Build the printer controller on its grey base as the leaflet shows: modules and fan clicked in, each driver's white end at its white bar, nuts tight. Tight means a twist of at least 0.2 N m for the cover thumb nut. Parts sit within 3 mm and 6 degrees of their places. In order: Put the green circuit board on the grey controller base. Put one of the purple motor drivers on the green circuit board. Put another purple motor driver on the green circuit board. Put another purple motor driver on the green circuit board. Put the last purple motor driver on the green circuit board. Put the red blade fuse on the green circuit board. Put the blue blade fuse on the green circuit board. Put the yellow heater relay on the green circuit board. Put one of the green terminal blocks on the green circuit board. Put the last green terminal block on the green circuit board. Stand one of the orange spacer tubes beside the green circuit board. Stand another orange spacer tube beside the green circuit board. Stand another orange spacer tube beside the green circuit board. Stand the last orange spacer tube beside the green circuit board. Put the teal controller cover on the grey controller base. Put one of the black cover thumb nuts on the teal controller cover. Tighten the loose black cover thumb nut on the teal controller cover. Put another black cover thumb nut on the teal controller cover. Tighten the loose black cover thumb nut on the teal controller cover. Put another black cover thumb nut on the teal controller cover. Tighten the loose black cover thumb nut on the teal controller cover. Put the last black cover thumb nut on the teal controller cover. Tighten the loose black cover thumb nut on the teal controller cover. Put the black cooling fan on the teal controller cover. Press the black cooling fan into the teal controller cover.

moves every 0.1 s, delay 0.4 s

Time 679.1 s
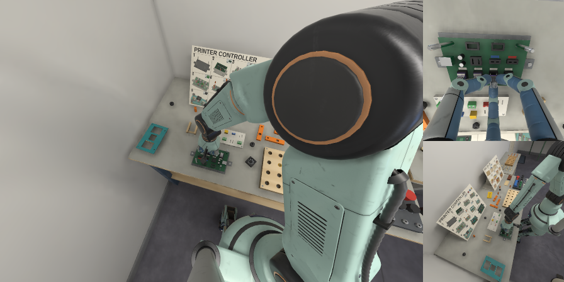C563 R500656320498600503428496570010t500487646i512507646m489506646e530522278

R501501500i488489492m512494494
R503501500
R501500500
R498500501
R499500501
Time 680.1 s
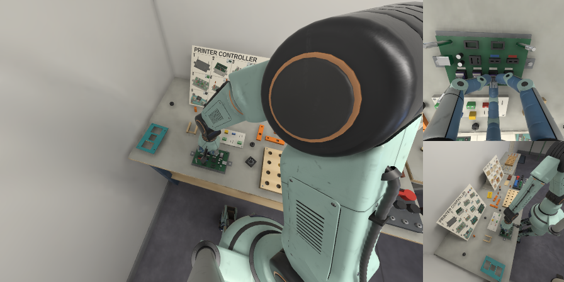C563 R500657321498600503428497570010t500487646i512506647m490506646e530523279

R500501501
hold
hold
hold
R500503500t500515492i481487487m516490490
R500505500t500517491i479486485m517489488
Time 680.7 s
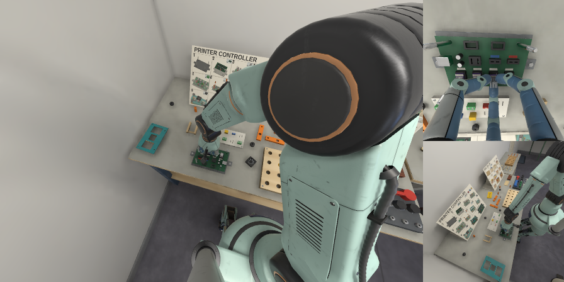C563 R500657321498600503428496570010t500487646i512506647m490506646e530523279

R500506500
R500507500
R500509499m515491490
R500509499500500500500
R500509499i479488486m517490488
hold
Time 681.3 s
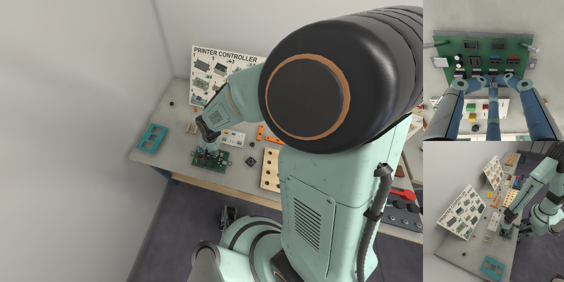C563 R500658321497600503428496570008t500487646i511506646m492505645e530524280

R500506499
R500502499
R500499500
R500498500
R500498500t500511494i486491491m512493492
hold
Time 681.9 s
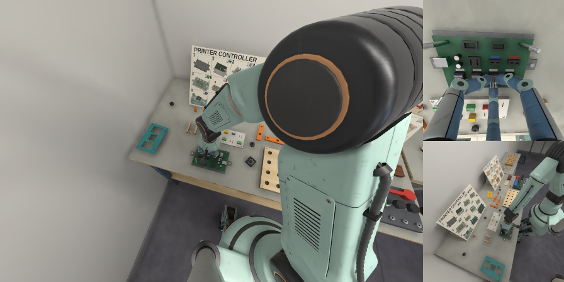C563 R500659321497600503428496570008t500487646i511507646m491505645e529524280

hold
Rt500509496i489493494m510494495
R500501500t500503498i496498498m504498498
Rt500499500i501501500m499500500
Rt500497500i503502500m498501500
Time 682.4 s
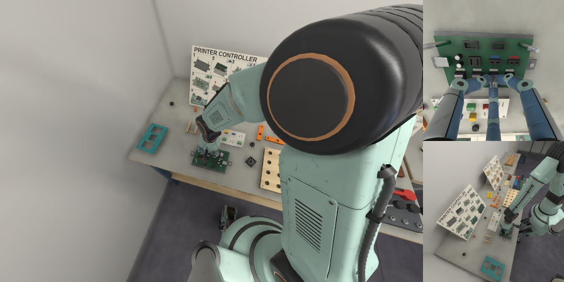C563 R500658321497600503428496570009t500487646i511507646m490505645e530523279

Rt500495500i504502500m496502500
Rt500494500i505502500m494504500
Rt500493501m495503501
Rt500493501i502501500
Rt500493502m498501501
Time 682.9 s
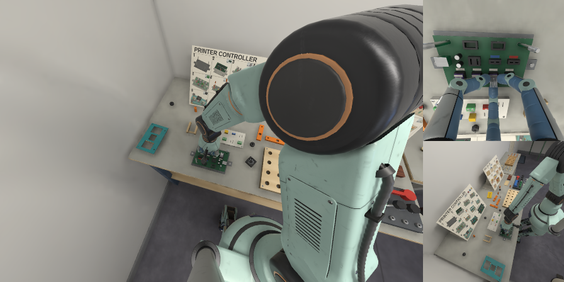C563 R500658321497600503428496570014t500485646i513508646m488506646e530524279

Rt500493502
hold
Rt500494502
R501493500
R501480500
R501465500t500502499i497498499m503499499
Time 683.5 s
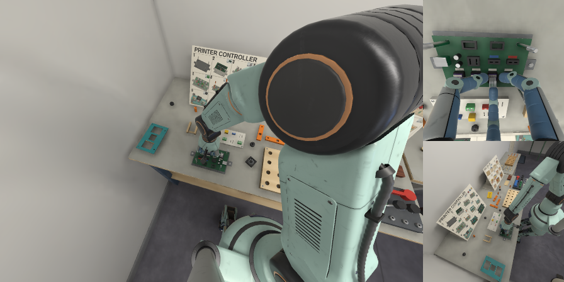C563 R500658321498600503428496570024t500480646i517510647m483510646e530524279

R502452500500501500500t500508497i493496497m507496497
R511449501500510500500t500513495i488493494m512493494
R526452504499523500500t500502500i502501501m498501501
R541464508499534500500t500497502
R552481510499542500500
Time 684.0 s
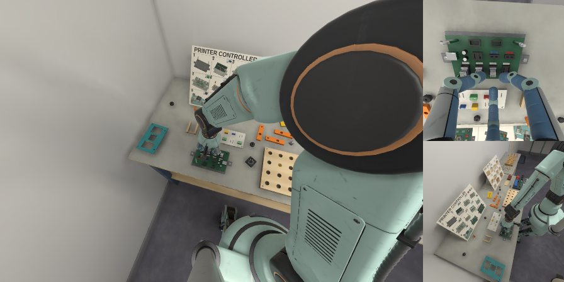C563 R500647321497600503428496570025t500477647i516510646m484509646e533519274

R556494511498546499500
R554499511498547499500
R552500510499548499500
R551500509499549499500
R551501510499549500500
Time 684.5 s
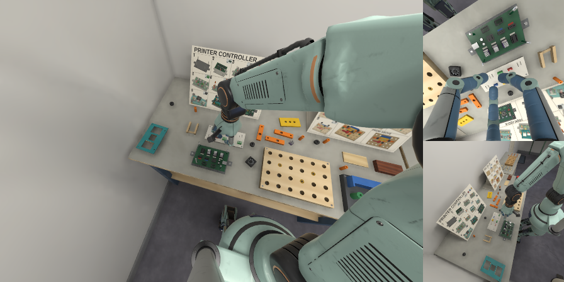C563 R520629324499600503477496597022t500480646i516509646m484509646e545510261

R550501510500548500500
R549501509500548499500
R551500510499548499500
R554501511499548500500
R557501511500548500500
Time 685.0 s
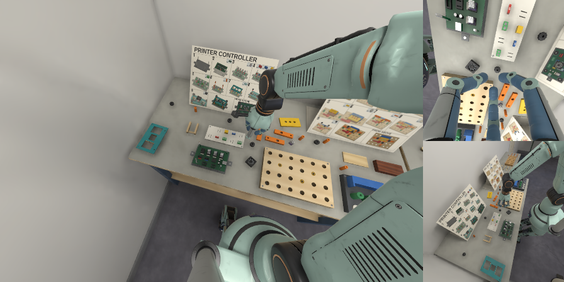C563 R548629329500600501563499578023t500480647i517510647m483510646e553510262

R556501510500543500500
R553502509500537500500
R542507508500528499500
R526515505500519499500
R511515502500510499500
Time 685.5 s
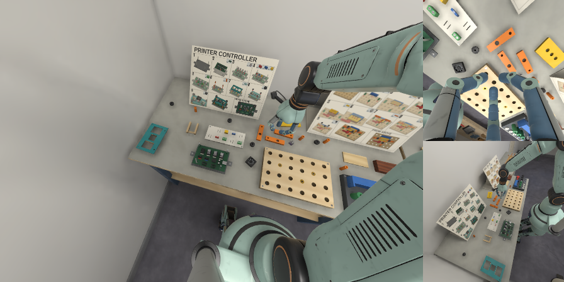C563 R577629334500600500600500499023t500480647i517510647m483510646e561513266

R503507501
hold
hold
B495500500
B483500500
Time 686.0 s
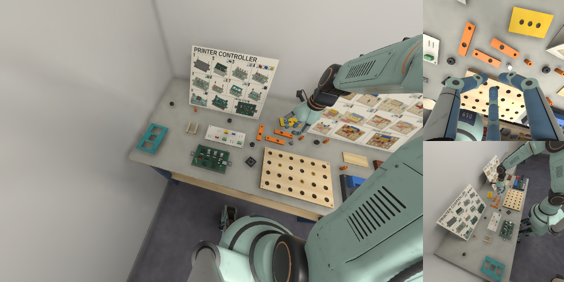C563 R593634336499600500592500461023t500480647i517510647m483510646e569517272

B468499500
R499498496501501500500 B458499500
R499498496 B458499500
B467499500
B484499500
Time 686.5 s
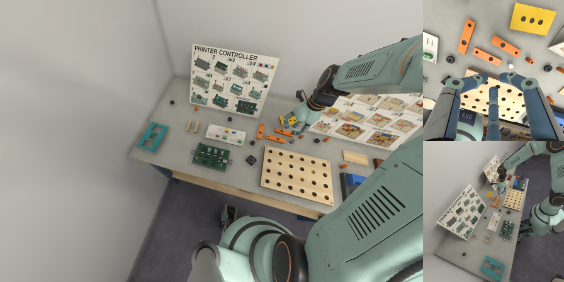C564 R592634336500600499592500461023t500480647i517510647m483510646e569517273

hold
hold
hold
hold
hold
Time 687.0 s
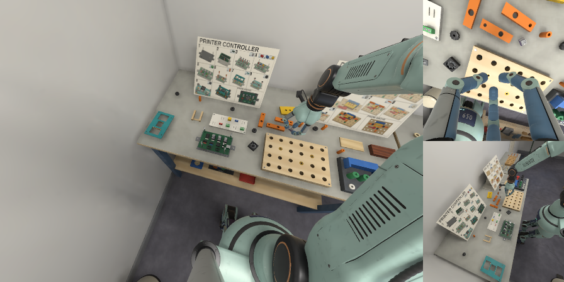C563 R593633337500600501592500460023t500480647i517510647m483510646e569517274

hold
hold
R503490503
R509482507
R521490518
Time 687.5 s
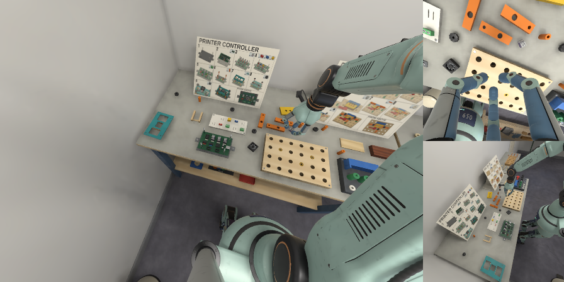C563 R593634337500600500592500461023t500480647i517510647m483510646e569517273

R532505528
R537519532
R535530529
R523539519
R511543509
